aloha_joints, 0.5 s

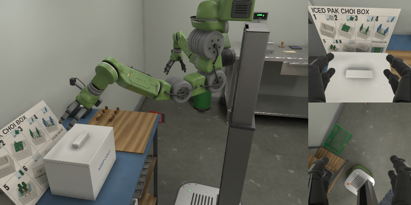R joints 46 -32 89 58 131 133 -135, 361 -485 187, 10 -11 -99, -77 -64 -1, 126, tips 18 -74 147, 18 74 147, -18 74 147, -18 -74 147. L joints 45 -15 87 48 57 -106 92, 531 508 304, 64 9 -76, 13 -99 0, 111, tips 18 64 146, 18 -63 147, -18 -64 146, -18 64 146. Torso joints 813. Base. Camera -26 1199 759, 28 -86 -44, -95 -31 -1
[0.786, -0.258, 1.524, 0.846, 0.988, -1.845, 1.603, 0.88, 0.018, 0.064, 0.146, 0.018, -0.063, 0.147, -0.018, -0.064, 0.146, -0.018, 0.064, 0.146, 0.801, -0.564, 1.550, 1.004, 2.283, 2.328, -2.351, 1.00, 0.018, -0.074, 0.147, 0.018, 0.074, 0.147, -0.018, 0.074, 0.147, -0.018, -0.074, 0.147, 0.813, 0.000, 0.000, 0.000]

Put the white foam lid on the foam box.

done
